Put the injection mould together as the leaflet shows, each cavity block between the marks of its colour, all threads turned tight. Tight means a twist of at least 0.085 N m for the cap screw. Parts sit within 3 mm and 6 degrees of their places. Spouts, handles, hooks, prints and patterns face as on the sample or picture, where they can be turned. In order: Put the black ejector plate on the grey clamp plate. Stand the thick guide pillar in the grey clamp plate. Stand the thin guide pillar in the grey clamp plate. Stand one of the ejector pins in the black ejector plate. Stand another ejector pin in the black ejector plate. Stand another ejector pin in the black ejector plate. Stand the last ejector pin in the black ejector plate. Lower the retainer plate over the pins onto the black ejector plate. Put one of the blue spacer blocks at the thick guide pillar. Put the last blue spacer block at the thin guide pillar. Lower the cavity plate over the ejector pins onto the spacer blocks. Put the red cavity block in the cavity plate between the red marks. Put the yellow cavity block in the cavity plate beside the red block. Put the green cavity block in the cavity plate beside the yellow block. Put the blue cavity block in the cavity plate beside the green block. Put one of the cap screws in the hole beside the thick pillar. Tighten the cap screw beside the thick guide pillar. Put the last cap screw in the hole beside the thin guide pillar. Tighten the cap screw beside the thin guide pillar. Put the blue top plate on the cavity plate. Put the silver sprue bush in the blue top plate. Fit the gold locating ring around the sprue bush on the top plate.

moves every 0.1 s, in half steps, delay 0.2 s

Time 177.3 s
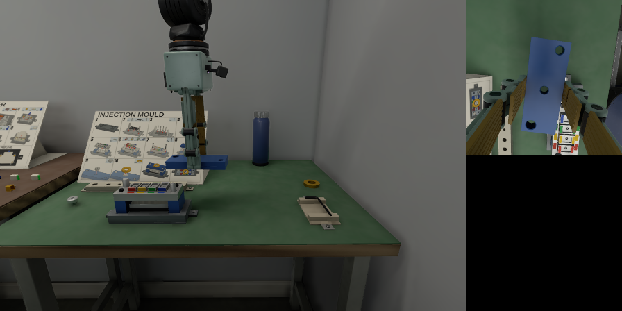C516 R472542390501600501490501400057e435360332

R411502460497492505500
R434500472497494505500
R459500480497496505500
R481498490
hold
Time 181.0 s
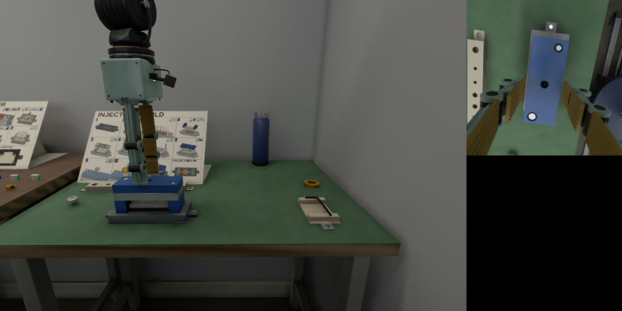C516 R447544380500600500498500400063e424355331

R404496527
R401508526
R401518524
R401524524
R403526524
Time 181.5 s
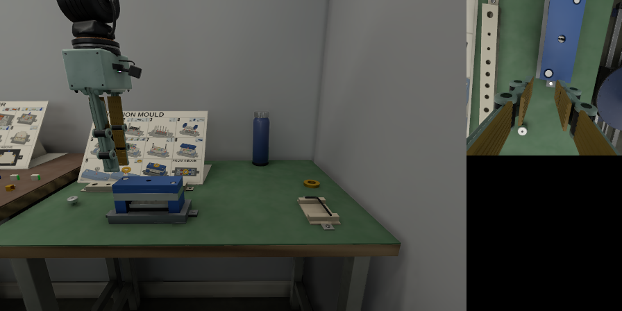C516 R424543386501600499498499400038e407353336

R405532523
R409540522501498504500
R413548521
R422556519
R436560514
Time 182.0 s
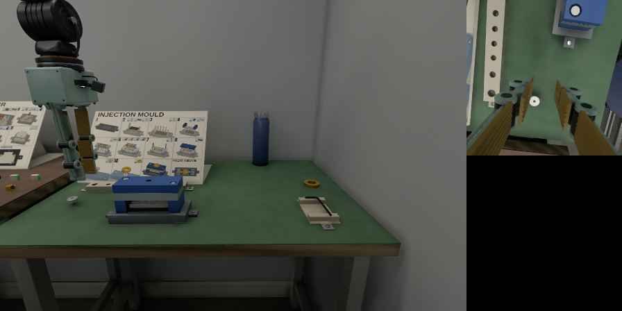C516 R399552392501600499499499400038e392359346

R461552509
R482538504
R496520501
R500506500502500502500
hold
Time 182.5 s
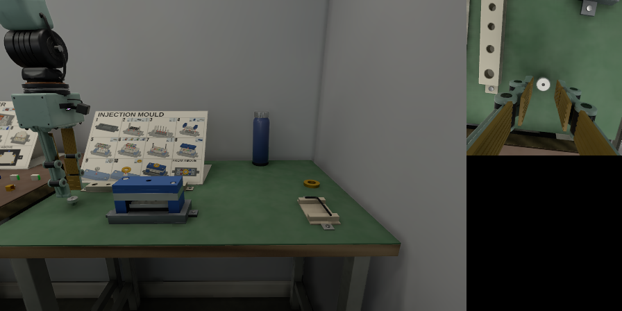C516 R389564395500600499499499400038e386368355

hold
R500512502
R500524502
R500528500
R502522500
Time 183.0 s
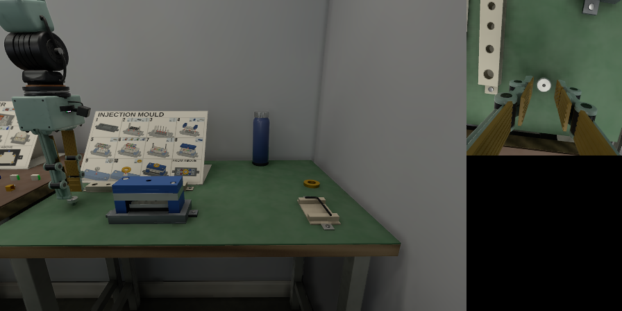C516 R389566395500600500499500400038e386370357

hold
hold
hold
R500500500500500500480
hold
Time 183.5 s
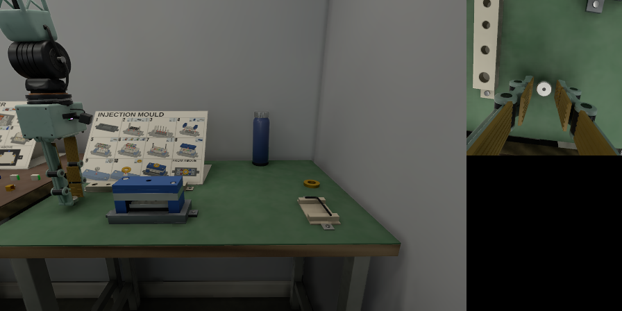C516 R390569395500600500499500400038e387372358

hold
hold
hold
hold
hold
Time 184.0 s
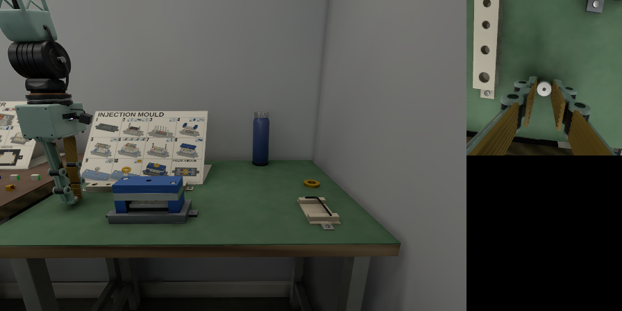C516 R390569395500600500499500400024e387372358

hold
R500500500500500500490
hold
hold
hold
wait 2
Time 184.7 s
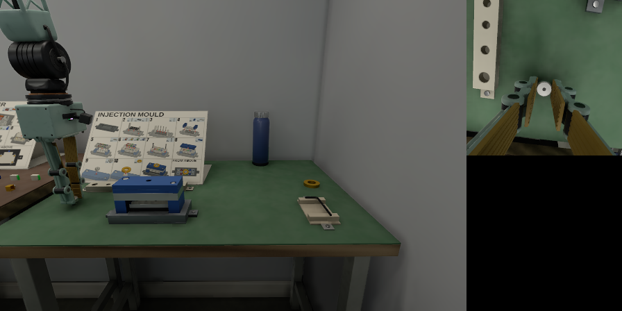C516 R390569395500600500499500400023e387372358

R500484500
R502464500
R511434495
R527416492
R550412487
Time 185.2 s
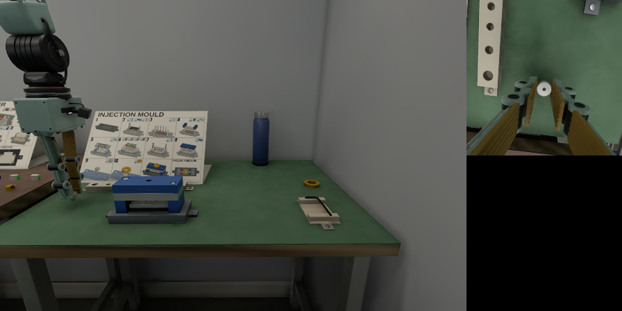C516 R390564395500600500499500400023e387369356

R570422483
R588440481
R599454476
R605472475
R609482474
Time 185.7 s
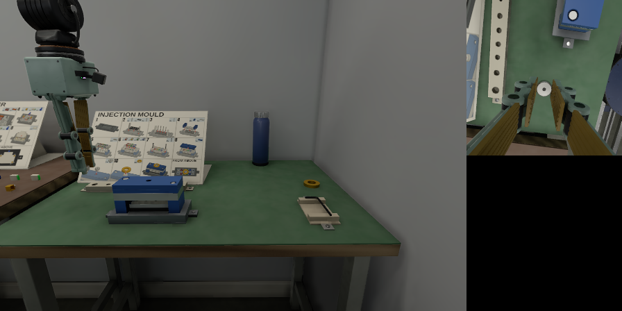C516 R410543390499600501499501400023e399352337

R609492474
R610500471
R607508472
R599512474499502496500
R576512481
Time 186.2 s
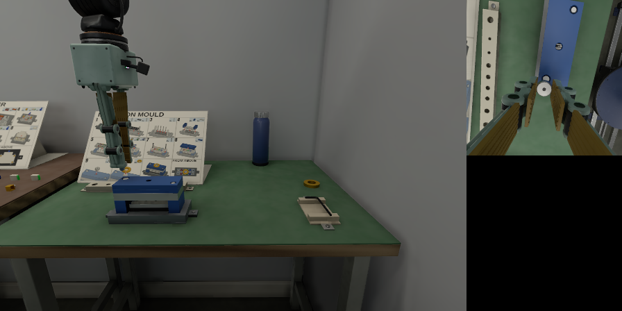C516 R438540383498600500499500400023e418352331

R548508487
R523504495
hold
hold
hold
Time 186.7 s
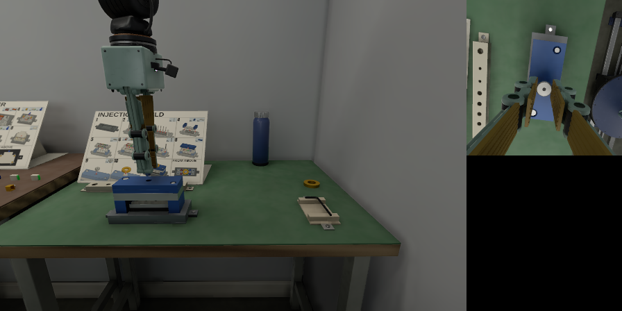C516 R450542380499600500498500400023e425353329

R500510500
R500518500
R500522500
R500518500
R500514500
